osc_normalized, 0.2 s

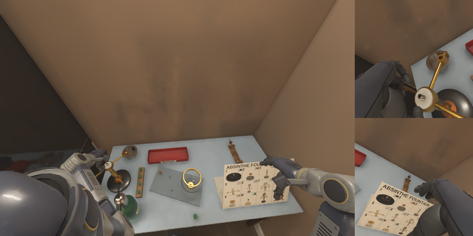R 402 -232 476, 0 0 -100, 98 20 0, 96, tips 15 -12 123, 21 106 124, 4 106 125, -13 107 122, -28 104 102. L 344 532 263, 2 -2 -100, -88 -48 -1, 30, tips 16 -16 107, 16 -78 108, 6 -44 67, -10 -42 59, -22 -41 54. Base. Head 18 43. Camera 112 26 959, 70 22 -68, 30 -95 0

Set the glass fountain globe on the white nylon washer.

[-0.001, -0.002, 0.000, 0.000, 0.000, 0.000, -1.00, 0.000, 0.000, 0.000, 0.000, 0.000, 0.000, 0.000, 0.000, 0.000, 0.000, 0.000, 0.000, 0.000, 0.000, 0.000, 0.000, -0.001, 0.089, 0.000, 0.000, 0.000, 0.35, 0.000, 0.000, 0.000, 0.000, 0.000, 0.000, 0.000, 0.000, 0.019, 0.000, 0.013, 0.019, 0.006, 0.013, 0.015, 0.000, 0.000, 0.000, 0.000, 0.000]
